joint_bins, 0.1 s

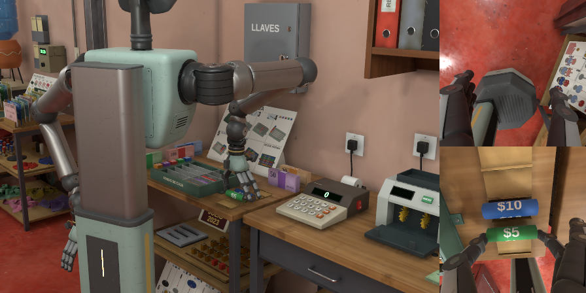R joints 94 29 -124 116 -60 -10 -75, 408 -138 842, -1 0 -100, -36 -93 0, 81, tips 0 -52 145, 23 95 135, 0 47 147, -23 96 135. L joints 32 63 -121 99 -5 -32 -88, 134 371 573, 0 0 -100, 97 -25 0, 126, tips 0 76 145, 23 -74 147, 0 -74 147, -23 -74 147. Torso joints 776. Base. Camera -1241 -950 1518, 85 45 -26, 47 -88 0

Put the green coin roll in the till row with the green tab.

133 123 134 124 123 137 131 134 128 128 128 128 126 129 128 128 128 128 127 128 128 128 128 128 128 128 128 255 128 128 128 128 128 128 128 128 128 128 128 128 128 128 128 128
